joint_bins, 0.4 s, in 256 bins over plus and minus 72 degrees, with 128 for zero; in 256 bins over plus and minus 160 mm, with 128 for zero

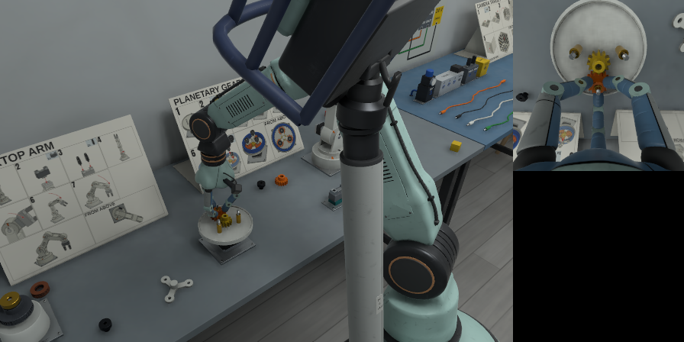R joints -20 15 102 -5 52 -39, 432 157 881, 1 1 -100, 47 88 1, 19, tips 0 -18 146, 14 8 147, -15 8 146. Torso joints 147. Base. Camera -298 575 1586, 65 -49 -58, -61 -80 -1

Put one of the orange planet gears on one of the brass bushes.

128 122 127 128 132 127 49 128 125 128 131 130 128 125 129 128 128 128 128 128
